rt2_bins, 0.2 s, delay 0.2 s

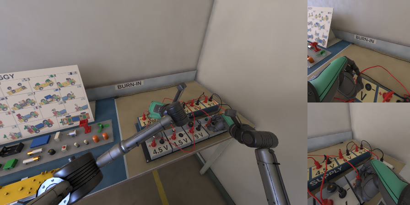R 507 -269 40, 39 49 -78, 82 -57 5, 1, tips 18 35 107, 19 57 109, 7 45 62, -10 43 56, -22 42 50. L 572 -40 78, 57 -27 -77, -43 -90 0, 0, tips 18 -37 107, 20 -53 108, 6 -44 63, -10 -41 57, -22 -42 51. Base. Head 0 31. Camera 159 0 473, 77 0 -64, 0 -100 0

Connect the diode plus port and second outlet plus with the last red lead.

0 128 128 128 128 128 128 255 128 128 128 128 128 128 128 128 128 128 128 128 128 128 128 127 128 130 128 128 128 212 128 135 130 127 121 128 128 128 127 128 128 128 128 129 128 128 128 128 128 128
